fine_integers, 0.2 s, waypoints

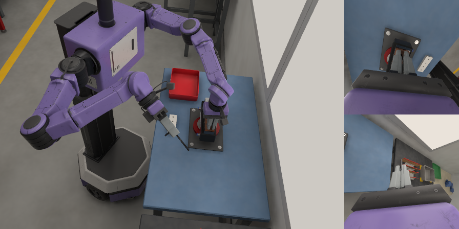R 522 -277 1166, 81 -13 -57, 43 -54 73, 4. L 589 -48 999, -1 0 -100, -86 -51 1, 8. Base. Camera 761 -841 1980, -26 59 -76, 87 48 7
52234,-27741,116636,21319,10717,10135,437,58924,-4755,99932,27223,-15532,-74,849,0,0,0

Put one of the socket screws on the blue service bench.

52223,-27735,116637,21316,10716,10137,44,58788,-4297,103515,27224,-15546,-77,0,3,1,1
